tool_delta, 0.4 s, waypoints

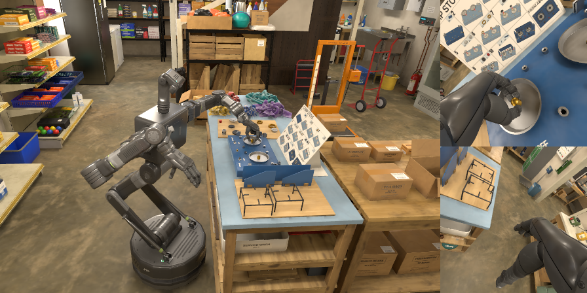R -119 719 1005, 0 100 0, 97 0 -26, 96, tips 15 -12 123, 21 106 124, 4 106 125, -13 107 122, -28 104 102. L 228 890 1683, 0 100 0, -100 0 4, 13, tips 15 -35 123, 23 -63 125, 6 -63 124, -10 -40 64, -21 -40 58. Base. Camera 962, 2 49 87, 100 -3 0

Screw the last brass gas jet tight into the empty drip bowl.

R499501501 L501498500500499494487t501491497i499504499m500504499r500500499l500500499 B500500500
